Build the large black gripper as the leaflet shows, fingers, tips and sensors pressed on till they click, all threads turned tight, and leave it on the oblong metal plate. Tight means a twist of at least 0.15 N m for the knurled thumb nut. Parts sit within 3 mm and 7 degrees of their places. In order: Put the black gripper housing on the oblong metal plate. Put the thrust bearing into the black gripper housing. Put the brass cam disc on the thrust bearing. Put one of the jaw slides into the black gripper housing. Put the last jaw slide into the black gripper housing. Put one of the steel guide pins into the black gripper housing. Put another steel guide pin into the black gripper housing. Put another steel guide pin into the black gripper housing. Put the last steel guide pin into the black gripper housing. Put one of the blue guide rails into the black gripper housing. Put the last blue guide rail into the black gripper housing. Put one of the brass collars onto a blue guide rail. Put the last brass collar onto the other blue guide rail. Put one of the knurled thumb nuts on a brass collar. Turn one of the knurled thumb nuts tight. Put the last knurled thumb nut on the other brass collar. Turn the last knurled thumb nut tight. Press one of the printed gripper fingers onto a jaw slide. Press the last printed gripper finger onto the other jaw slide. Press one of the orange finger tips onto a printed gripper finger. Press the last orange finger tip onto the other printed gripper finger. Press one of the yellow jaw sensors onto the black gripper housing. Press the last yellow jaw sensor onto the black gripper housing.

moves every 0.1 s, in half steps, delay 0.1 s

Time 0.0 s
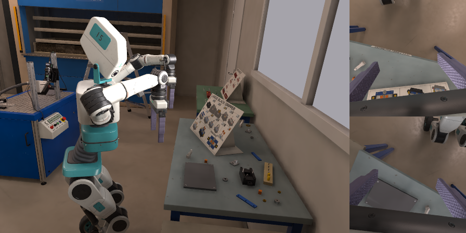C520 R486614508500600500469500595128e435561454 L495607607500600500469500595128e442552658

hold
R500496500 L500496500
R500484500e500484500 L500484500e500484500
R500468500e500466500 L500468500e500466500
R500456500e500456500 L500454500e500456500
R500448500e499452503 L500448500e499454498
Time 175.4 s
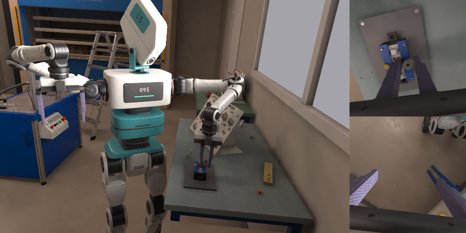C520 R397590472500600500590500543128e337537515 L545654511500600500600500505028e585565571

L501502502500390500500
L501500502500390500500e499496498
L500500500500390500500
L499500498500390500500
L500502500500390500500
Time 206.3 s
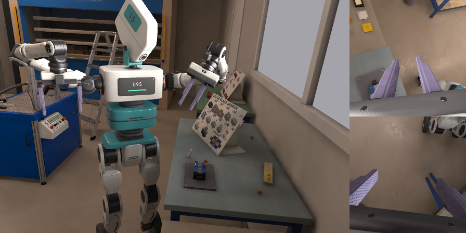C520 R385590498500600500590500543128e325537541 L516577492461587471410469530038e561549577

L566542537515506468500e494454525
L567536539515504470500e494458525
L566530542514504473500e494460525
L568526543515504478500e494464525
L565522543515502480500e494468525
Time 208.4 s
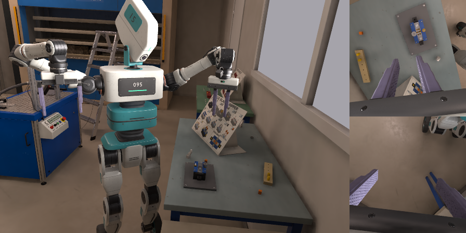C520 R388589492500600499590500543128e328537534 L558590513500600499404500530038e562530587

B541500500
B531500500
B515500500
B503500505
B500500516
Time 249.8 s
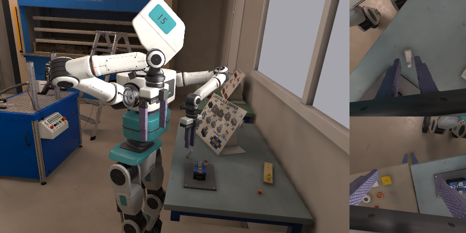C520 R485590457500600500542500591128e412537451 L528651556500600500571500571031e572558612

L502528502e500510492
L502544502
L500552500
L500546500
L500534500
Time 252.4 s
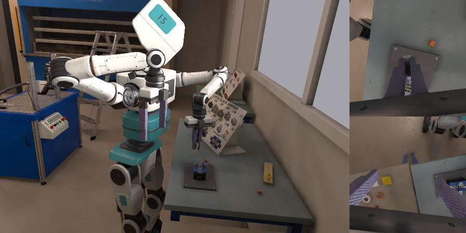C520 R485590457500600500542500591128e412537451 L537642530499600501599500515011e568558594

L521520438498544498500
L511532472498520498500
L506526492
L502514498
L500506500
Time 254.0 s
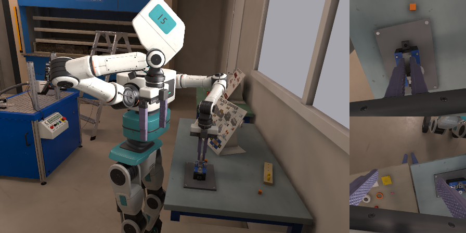C520 R485590457500600500542500591128e412537451 L541649519499600499599500486011e566565588

L500510500
L500510500
L500510500
L500510500e498498496
L500514500
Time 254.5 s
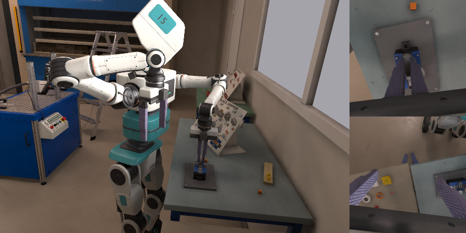C520 R485589457500600500542500591128e412537451 L541651519500600499599500486011e566565587

L500516500
L500518500
L500520500500500500500
L500522500
L502502498
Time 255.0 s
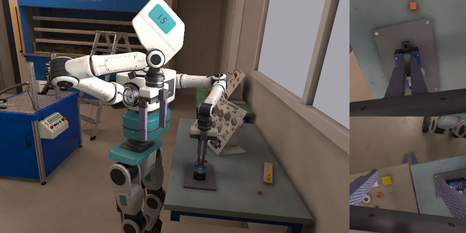C520 R485589458500600500542500591128e412537451 L541651519500600499599500486011e566565587

L500500500
L500502500
hold
hold
hold
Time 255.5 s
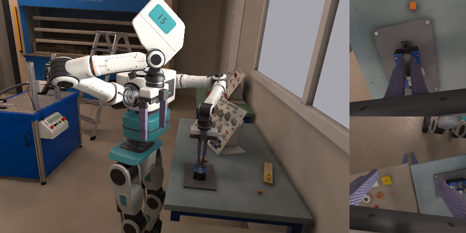C520 R485590457500600500542500591128e412537451 L541651519500600499599500486011e566565587

L500502500500500500510
L500502502500500500508
hold
hold
L500500500
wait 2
L500476500
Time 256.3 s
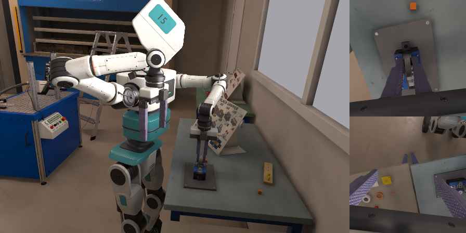C520 R485590457500600500542500591128e412537451 L541651519500600499599500486019e566565587

L500450500
L502422500
L508402502500496500511
L536392515500476500500
L571390528500452500500
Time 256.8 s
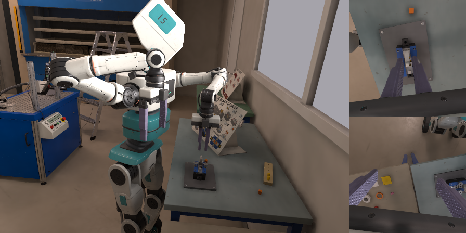C520 R485590457500600500542500591128e412537451 L544629520500600499600500494029e566554592

L597390546498438500500e506444572
L607394563496430500500e504446584
L606398575496428500500e500456586
L604406582498428500500e494464580
L600436586498432498500
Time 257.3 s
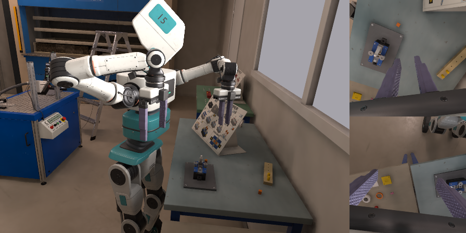C520 R485590457500600500542500591128e412537451 L572601537502600496583501556030e567541615

L596470590500436496500
L592492596500440496500
L590498600500442496500e494504570
L586500602500444498500e490504568
L582500604500446496500
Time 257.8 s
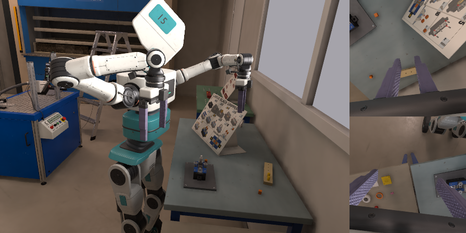C520 R485589457500600500542500591128e412537451 L600596567507600497534501594030e566542635

L577500608500450496500
L575500610500454496500
L573500612500456496500
L569500614502458496500e487508540
L565500616502462496500e487506536
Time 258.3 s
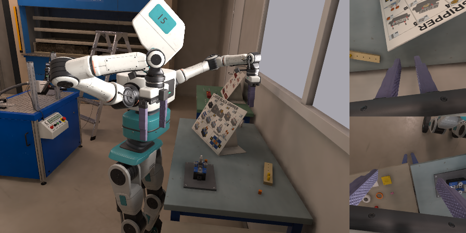C520 R485590457500600500542500591128e412537451 L618597594510600500495501600030e563545649

L561502615502464496500e489510532
L557514619502468496500e491518532
L555532621502470496500e491522532
L549562623502472496500e491530536
L543586625502476496500
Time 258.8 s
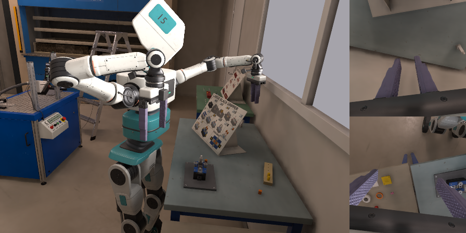C520 R485590457500600500542500591128e412537451 L634604627512599504465500594030e560551658

L539598627502480496500
L533600629502482496500
L523600629502484496500
L511600630502486496500
L497600630502490496500
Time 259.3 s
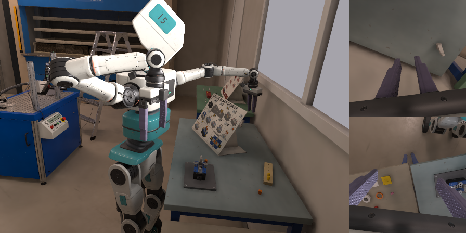C520 R485590457500600500542500591128e412537451 L641631663513599507450500586030e558564667

L483598624502494496500
L476578597502496496500
L474554565
L483528532
hold
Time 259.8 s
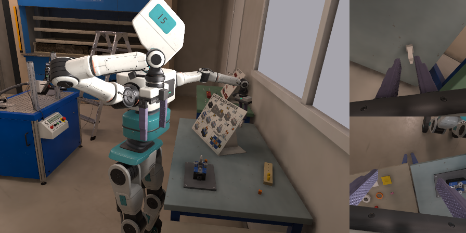C520 R485590457500600500542500591128e412537451 L636650686515599509447500585030e552571674

hold
hold
L500514502
L500530502
L502544502
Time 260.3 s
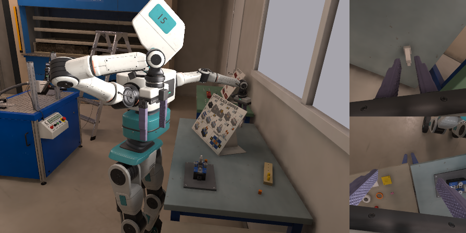C520 R485590457500600500542500591128e412537451 L636653686515599509447500585030e553572674

L502552500
L500548500
L500534500
L500518500
hold
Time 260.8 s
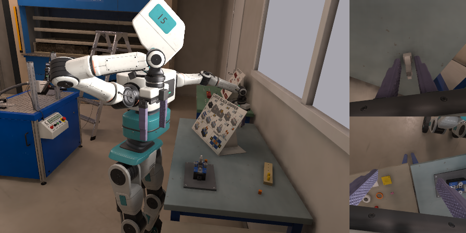C520 R485590457500600500542500591128e412537451 L636663686515599509447500585030e555576672

hold
L500498500500500500470
hold
hold
hold
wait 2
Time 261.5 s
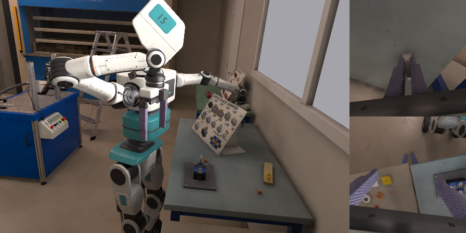C520 R485590457500600500542500591128e412537451 L636663686515599509447500585011e555576672

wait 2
L502478498e500484502
L506454490
L521426460500498500500
L532406427500496500500
L526396397502494500500
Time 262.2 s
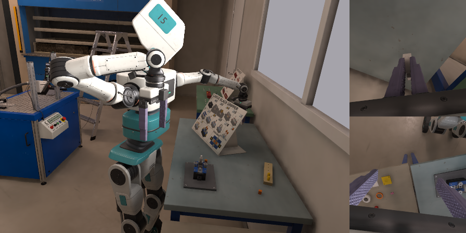C520 R485589457500600500542500591128e412537451 L639651680515598509446501584011e556570670

L515394378502492500500
L503394374500492502500
L495396374498492502500
L491398374498492502500e517450456
L487396374500492502500e519444444
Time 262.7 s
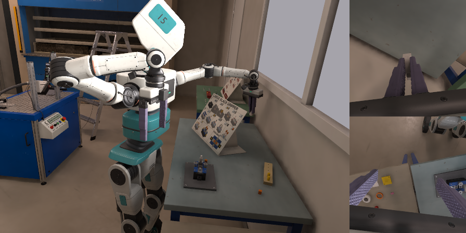C520 R485590457500600500542500591128e412537451 L641619644514598511439500580011e560557661

L481394374500490500500
L477398375500490500500
L475406377500490502500
L473420377500490502500
L469450377498490500500
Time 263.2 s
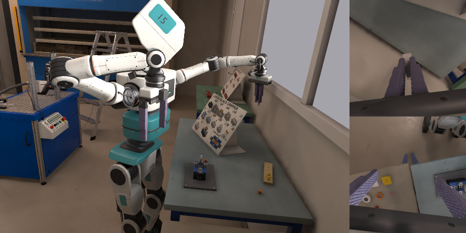C520 R485590457500600500542500591128e412537451 L635594613513598512433499574011e565544642

L465478379498488500500
L463496379500488500500e506482428
L461500381500488500500e504484424
L457500381498488500500e502490424
L453500383498486500500e498494422
